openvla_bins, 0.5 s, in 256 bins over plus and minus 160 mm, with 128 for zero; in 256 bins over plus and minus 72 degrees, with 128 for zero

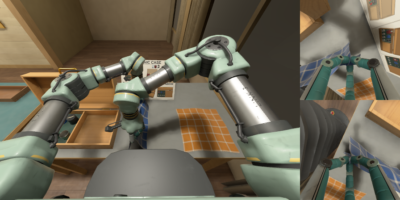R -72 167 473, 0 76 65, 4 -65 76, 3, tips 0 -10 144, 8 5 143, -8 4 143. L -68 -13 646, 0 69 72, 3 -72 69, 3, tips 0 9 144, 8 -4 144, -8 -5 144. Base. Head 0 46. Camera 1390, 0 -69 -72

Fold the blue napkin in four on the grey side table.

116 114 113 128 128 128 0 128 128 128 128 128 128 128 128 128 116 114 114 128 128 128 0 128 127 128 128 128 128 129 128 128 128 128 128 128 128
